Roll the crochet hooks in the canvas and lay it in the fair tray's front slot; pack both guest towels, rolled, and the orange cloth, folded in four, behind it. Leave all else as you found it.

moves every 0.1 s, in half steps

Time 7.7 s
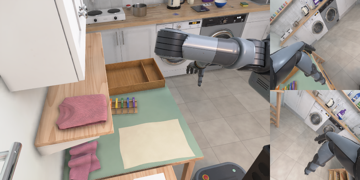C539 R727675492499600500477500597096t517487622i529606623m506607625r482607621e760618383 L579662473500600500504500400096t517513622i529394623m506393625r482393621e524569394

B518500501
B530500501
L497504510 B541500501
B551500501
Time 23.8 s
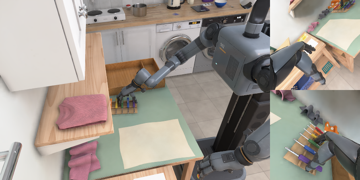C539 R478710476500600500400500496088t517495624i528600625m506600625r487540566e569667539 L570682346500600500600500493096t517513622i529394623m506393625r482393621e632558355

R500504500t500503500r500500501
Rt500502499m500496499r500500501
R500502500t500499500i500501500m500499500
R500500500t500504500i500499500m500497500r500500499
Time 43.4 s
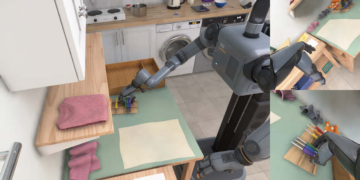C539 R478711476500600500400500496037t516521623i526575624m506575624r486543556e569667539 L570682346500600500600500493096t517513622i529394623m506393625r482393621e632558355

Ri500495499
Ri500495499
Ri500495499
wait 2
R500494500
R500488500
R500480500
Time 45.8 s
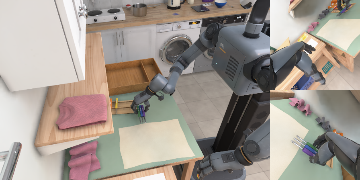C539 R500702447500600501401500488037t517521624i526575624m506575624r486543556e569671527 L570682345500600500600500493096t517513622i529394623m506393625r482393621e632558355

R534498456500498500500
R535500454500496500500t501510498
R535500454
R534500456500496498500
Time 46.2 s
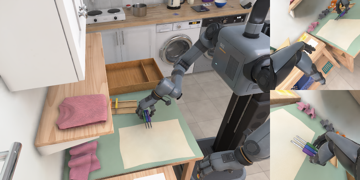C539 R507702437500600501401500486037t517521624i526575624m506575624r486543556e569673521 L570682346500600500600500493096t517513622i529394623m506393625r482393621e632558355

R534500456498496498500
R534500456500496500500
R535500454500496500500
R533500454
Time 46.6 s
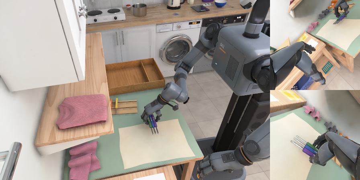C539 R515702427501600500401501483037t517521623i526575624m506575624r486543556e570674515 L570682346500600500600500493096t517513622i529394623m506393625r482393621e632558355

R534502456500498500500e499500472
R532510458500496500500
R528516459
R522520463
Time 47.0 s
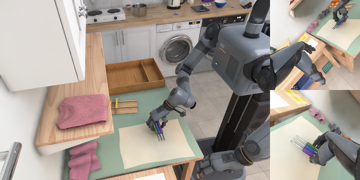C539 R521704419501600500402501481037t517521623i526575624m506575624r486543556e570674508 L570682345500600500600500493096t517513622i529394623m506393625r482393621e632558355

R519522468
R515520474
R512516481
R510512485
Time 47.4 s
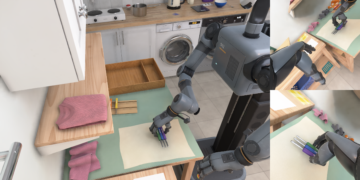C539 R525709412501600500402501481037t517521623i526575624m506575624r486543556e571675504 L570682345500600500600500493096t517513622i529394623m506393625r482393621e632558355

R507510489
R503506494
hold
hold
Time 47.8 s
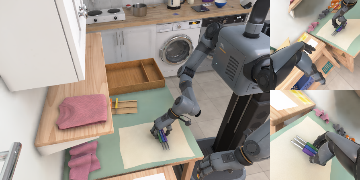C539 R526710410500600500402501481037t517521623i526575624m506575624r486543556e572675502 L570682345500600500600500493096t517513622i529394623m506393625r482393621e632558355

hold
hold
Rt502510499
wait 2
Rt501511498
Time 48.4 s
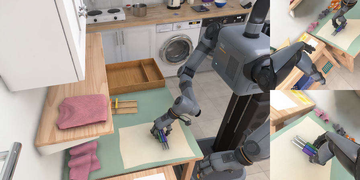C539 R526710410501600500402501481037t518521624i526575624m506575624r486543556e572675502 L570682345500600500600500493096t517513622i529394623m506393625r482393621e632558355

hold
hold
Rt500510498
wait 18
R500502500
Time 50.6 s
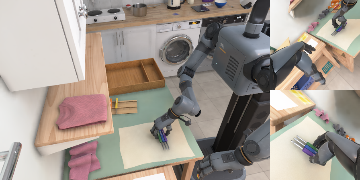C539 R526710410501600500402501481037t517521624i526575624m506575624r486543556e572675502 L570682345500600500600500493096t517513622i529394623m506393625r482393621e632558355

hold
R502502500
R502502500
R500504502
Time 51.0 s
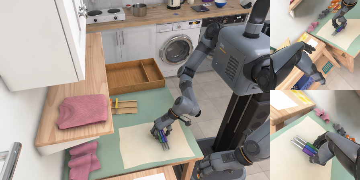C539 R526711410501600500402501481037t517521624i526575624m506575624r486543556e572675502 L570682345500600500600500493096t517513622i529394623m506393625r482393621e632558355

R500504502
R500504500i500495500
R500504500i500495500
R500504500i500495499
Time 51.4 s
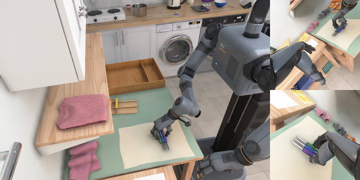C539 R526712410501600500402501481037t517521624i526575625m506575624r486543556e572675502 L570682346500600500600500493096t517513622i529394623m506393625r482393621e632558355

R500504500
R500504500i500495499
R500504502
R500504502i500495500
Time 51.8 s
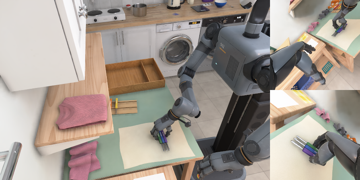C539 R526713410501600500402501481037t517521624i526575624m506575624r486543556e572675503 L570682345500600500600500493096t517513622i529394623m506393625r482393621e632558355

R500504500
R500504500i500495499
Ri500495499
R500504502t501511498i500494499m500494499
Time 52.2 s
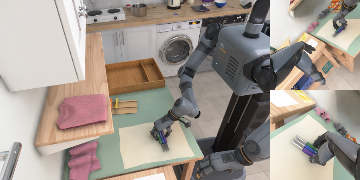C539 R526714410500600500402500481037t517521624i526575625m506575624r486543556e573676503 L570682345500600500600500493096t517513622i529394623m506393625r482393621e632558355

hold
R500500500
R500500500
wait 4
R502498500
Rt500507499i500497500m500497499r500499502
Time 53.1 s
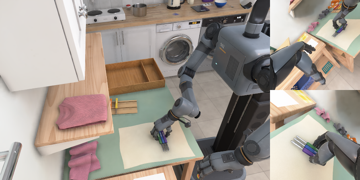C539 R526714410500600500402500481037t517521624i526575625m506575625r486543556e573676503 L570682345500600500600500493096t517513622i529394623m506393625r482393621e632558355

R500498500t500498500i500502500m500502500r500499505
R500496500t500492500i501505500m500505500r500500507
Rt500492500i501506500m500505500r500500507
Rt500493500m500504500r500499505
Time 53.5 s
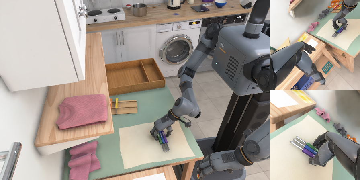C539 R526713410501600500402501481048t517515624i527579625m506579625r487542563e573676503 L570682345500600500600500493096t517513622i529394623m506393625r482393621e632558355

Rt500497500i500502500r500498503
Rr500499502
hold
Rt500501500
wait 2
R500492502t500499500
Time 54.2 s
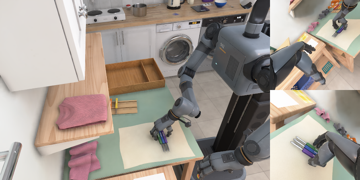C539 R526713410501600500402501481052t517513624i527581625m506581625r487540567e573676503 L570682345500600500600500493096t517513622i529394623m506393625r482393621e632558355

R500482502m500501500
R498474500
R498466500t500498500i500502500m500502500
R494460505
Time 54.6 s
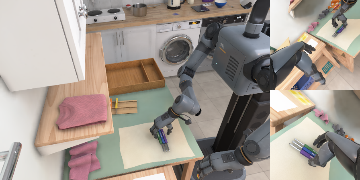C539 R526708411500600500402500481054t517512624i527582625m506582625r487540567e572675502 L570682346500600500600500493096t517513622i529394623m506393625r482393621e632558355

R489460511t500497500i500503500m500502500
R474470525500502502500m500502500e480490518
R462482538t500497500i500502500m500502500e464480536
R453490547500504500500t500497500i500503500m500503500e468480542
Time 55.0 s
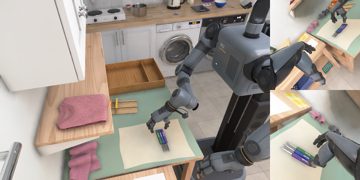C539 R521701415499600500402499482059t517509624i527585625m506585625r487540567e567673506 L570682345500600500600500493096t517513622i529394623m506393625r482393621e632558355

R447494552
R447496552500504500500t500496500i500504500m500504500
R447496552500504500500
R449496552500504500500t500496500i500504500m500504500
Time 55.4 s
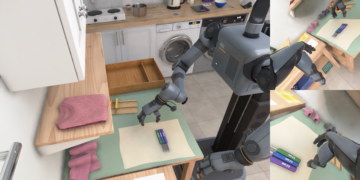C539 R509700427500600500401500485067t516505624i527589625m506589625r487540567e565671514 L570682345500600500600500493096t517513622i529394623m506393625r482393621e632558355

R447496554500504500500m500503500
R447498554500504500500t500496500i500503500m500504500
R447498552500504500500i500503500m500503500e489486531
R447496552500506500500t500496500i500504500m500504500
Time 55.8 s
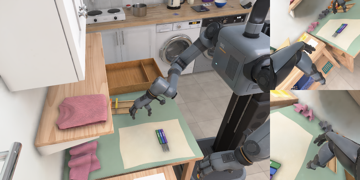C539 R498699438500600500401500488075t516501624i528593625m506593625r487540567e563668521 L570682346500600500600500493096t517513622i529394623m506393625r482393621e632558355

R447494552m500503500
R449496552500504502500t501496500i500504500m500504500
R449496552500504502500m500503500
R447496552500504500500t500496500i500503500m500504500
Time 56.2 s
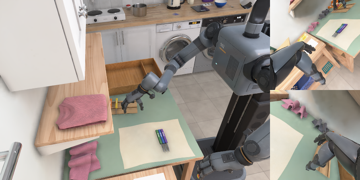C539 R486698450500600500400500491085t517496624i528597625m506597625r487540567e562666526 L570682346500600500600500493096t517513622i529394623m506393625r482393621e632558355

R447496552500504500500t500497500i500503500m500503500
R447496552500504502500t500497500i500503500m500503500
R449498550500504500500t500498500i500503500m500503500
R444502546500504500500e483480512
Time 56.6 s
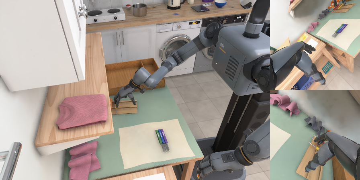C539 R474698461500600500400500494093t517492623i529602625m506601625r487540567e559663530 L570682346500600500600500493096t517513622i529394623m506393625r482393621e632558355

R442506542t500499500
R439508536
R437512533
R442512526
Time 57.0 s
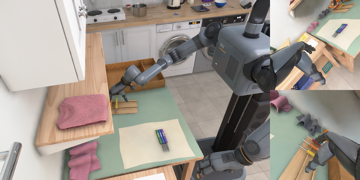C539 R461700469500600500400500495094t517492623i529602625m506602625r487540567e555658529 L570682346500600500600500493096t517513622i529394623m506393625r482393621e632558355

R450512523
R460508520
R467506515
R475506513
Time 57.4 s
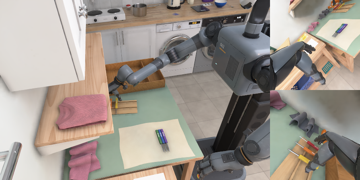C539 R451702474500600500400500495094t517491623i529602625m506602625r487540567e551655526 L570682346500600500600500493096t517513622i529394623m506393625r482393621e632558355

R483504508
R490502505
hold
hold
hold
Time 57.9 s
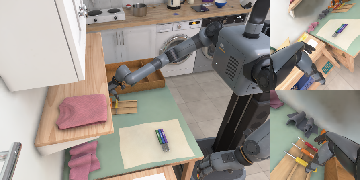C539 R449702475500600500400500495094t517491623i529602625m506602625r487540567e550654525 L570682346500600500600500493096t517513622i529394623m506393625r482393621e632558355

hold
R500502500
R500504500
R500508500
R500510500
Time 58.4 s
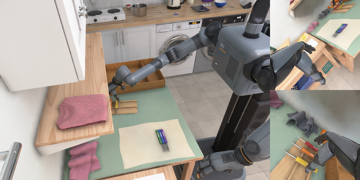C539 R449704475500600500400500495094t517491623i529602625m506602625r487540567e551655524 L570682346500600500600500493096t517513622i529394623m506393625r482393621e632558355

R500510500
R500510500
R500512498
R500512498
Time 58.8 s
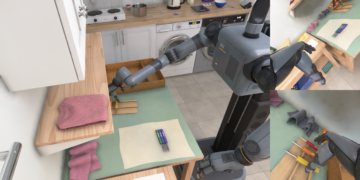C539 R449706475500600500400500495094t517491623i529602625m506602625r487540567e551655524 L570682346500600500600500493096t517513622i529394623m506393625r482393621e632558355

R500510498
R500512500
R500512500
R500510500
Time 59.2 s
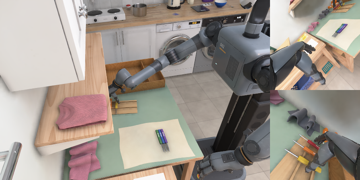C539 R449709475500600500400500495094t517491623i529602625m506602625r487540567e551656523 L570682346500600500600500493096t517513622i529394623m506393625r482393621e632558355

R500510500502500500500
R500510500
R500506500
R500504500
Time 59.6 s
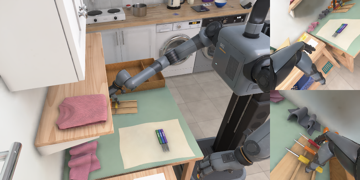C539 R448710475500600501400500495094t517491623i529602625m506602625r487540567e551656522 L570682345500600500600500493096t517513622i529394623m506393625r482393621e632558355

hold
hold
Rt500502501i500499500m500499500
Rt500503501
Rt500507502i500498501m500497500r500500498
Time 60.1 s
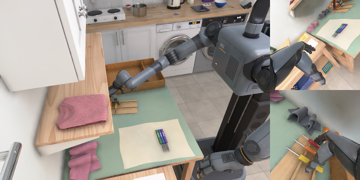C539 R448711475500600501400500495092t517493624i529601625m506602625r487540567e551656522 L570682346500600500600500493096t517513622i529394623m506393625r482393621e632558355

Rt500501500i500499500m500498500r500500499
Rt500501500i500498500
Rt500497499i500501500r500500501
Rt500499500i500501500m500499500
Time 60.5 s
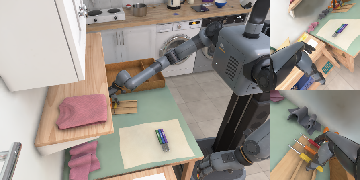C539 R448711475500600501400500495088t517495624i528600625m506600625r487540566e551656522 L570682346500600500600500493096t517513622i529394623m506393625r482393621e632558355

hold
Rt500505501i500497500m500498500r500500499
Rt500502500m500498500r500500501
Ri500501500m500499500r500500501
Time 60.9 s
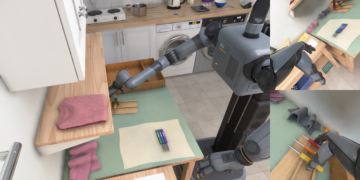C539 R448711475500600501400500495084t517497625i528598625m506598625r487540566e551656522 L570682346500600500600500493096t517513622i529394623m506393625r482393621e632558355

Rt500497499i500501500
Rt500499500m500499500
Rt500505501i500496500m500497500r500500498
Rt500511502i500495501m500495500r500500497
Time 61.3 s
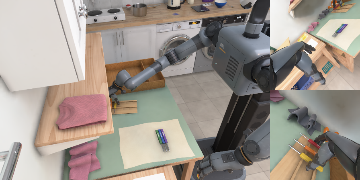C539 R448711475500600501400500495084t517496624i528598625m506597625r487540567e551656522 L570682346500600500600500493096t517513622i529394623m506393625r482393621e632558355

Rt500511502i500495501m500495500r500500497
Rt500497499i500500499m500501500r500500501
Ri500504499m500501500
Rt500490498
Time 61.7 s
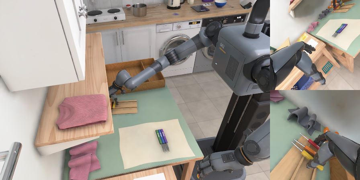C539 R448711475500600501400500495078t517500625i528596625m506595625r487540566e551656522 L570682346500600500600500493096t517513622i529394623m506393625r482393621e632558355

Rt500497499i500501500
Rt500502500i500497500m500498500
Rt500509502i500495501m500496500r500500497
Rt500499500i500501500m500501500r500500499
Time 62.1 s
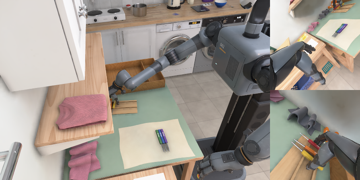C539 R448711475500600501400500495077t517500624i528595625m506593625r487540566e551656522 L570682346500600500600500493096t517513622i529394623m506393625r482393621e632558355

Rt500498500m500502500r500500501
Rt500501500i500499500m500499500r500500501
Rt500508501i500496501m500496500r500500498
Rt500511501i500495501m500495500r500500497
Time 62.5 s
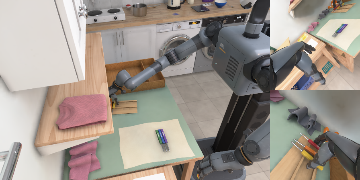C539 R448711475500600501400500495075t517502625i528595626m506592625r487540565e551656522 L570682346500600500600500493096t517513622i529394623m506393625r482393621e632558355

Rr500500497
Rt500491498i501506499m500502500r500500499
Rt500493498i500502498r500500504
hold
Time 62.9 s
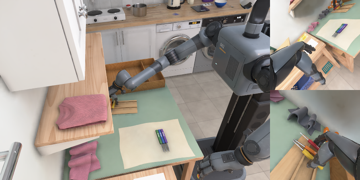C539 R448711475500600501400500495075t517502624i528596625m506591625r487540564e551656522 L570682346500600500600500493096t517513622i529394623m506393625r482393621e632558355

Ri500498499
Rt500501500m500498500
Rt500506501i500498501m500495500r500500499
Rt500502500i500496500m500498500r500499500
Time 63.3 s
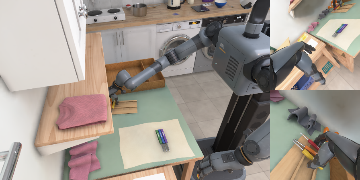C539 R448711475500600501400500495070t517504624i528593625m506589625r487540566e551656522 L570682346500600500600500493096t517513622i529394623m506393625r482393621e632558355

Rt500503500i500497500r500500499
Rt500497500i500501500r500500501
Rt500499500i500499500
Ri500499500m500499500
Rt500502500i500496500m500498500
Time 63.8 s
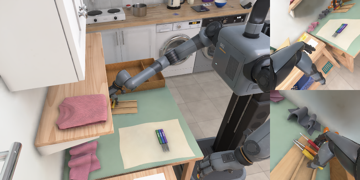C539 R448711475500600501400500495069t517504624i528590625m506589625r487540567e551656522 L570682346500600500600500493096t517513622i529394623m506393625r482393621e632558355

Rt500503500i500497500
Rt500502500i500499500r500500499
Rt500498500
Rt500499500i500499500
Rt500504500i500497500m500497500
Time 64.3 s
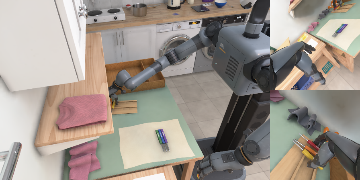C539 R448711475500600501400500495066t517505624i527588625m506588625r487540566e551656522 L570682346500600500600500493096t517513622i529394623m506393625r482393621e632558355

Rt501509500i500495500m500495499r500500497
Rt500498500i500499500m500499500r500500499
Rt500500499i500499500m500499500r500500501
Rt500501499i500498500m500498500
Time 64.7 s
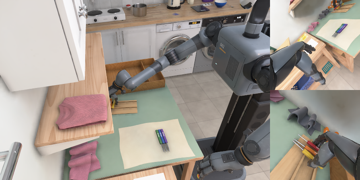C539 R448711475500600501400500495060t517508624i527585625m506585625r487540566e551656522 L570682346500600500600500493096t517513622i529394623m506393625r482393621e632558355

Rt500499500i500499500m500499500
Rt500503500i500497500m500498500
Rt500504500i500499500
Rt500501500
